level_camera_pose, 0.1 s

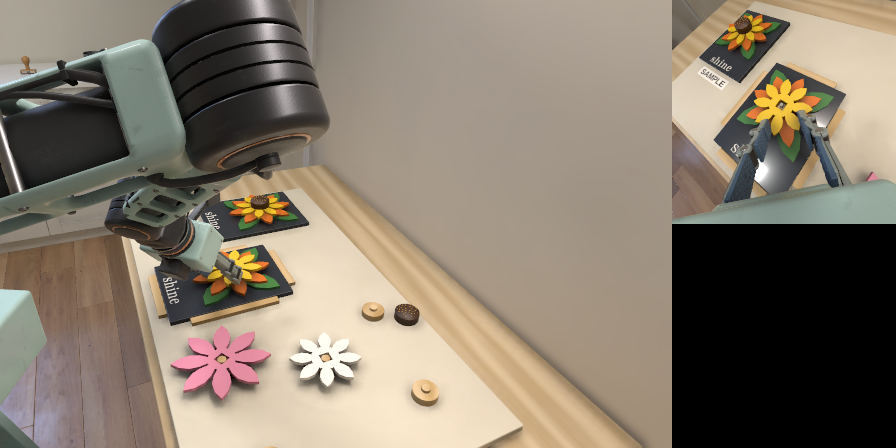R -178 512 688, 18 78 61, 96 0 -27, 48. Base. Camera 574, 3 50 86, 100 -6 0
R455628422518578561596500473048 B500500500

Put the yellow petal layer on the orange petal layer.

R455629422518578560596500472039
